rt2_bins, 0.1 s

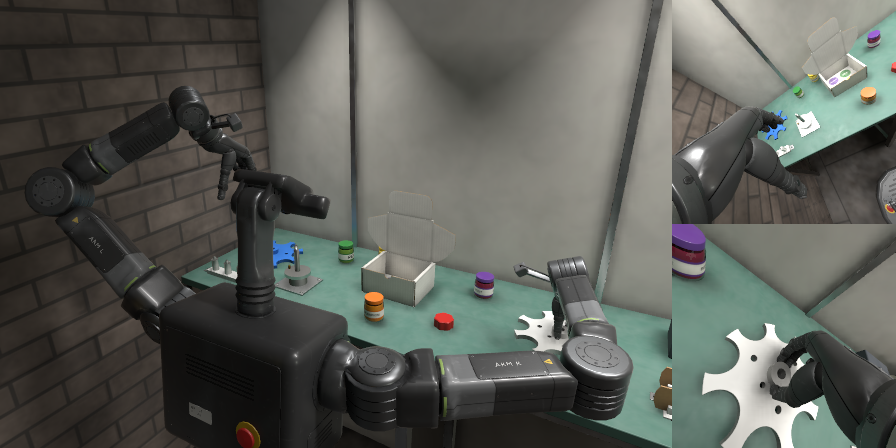R 615 -452 28, 0 0 -100, 99 -17 0, 34, tips 15 21 125, 24 70 125, 6 70 126, -10 40 66, -21 39 59. L 317 256 375, 0 0 -100, -100 0 0, 96, tips 15 12 123, 21 -106 124, 4 -106 125, -13 -107 122, -28 -104 102. Base. Camera -477 -464 687, 81 47 -36, 49 -87 -3

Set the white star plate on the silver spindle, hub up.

0 128 128 128 128 128 128 212 129 137 125 128 124 127 128 124 126 128 128 127 129 128 126 128 128 128 128 128 128 0 128 128 128 128 128 128 128 128 128 128 128 128 128 128 128 128 128 128
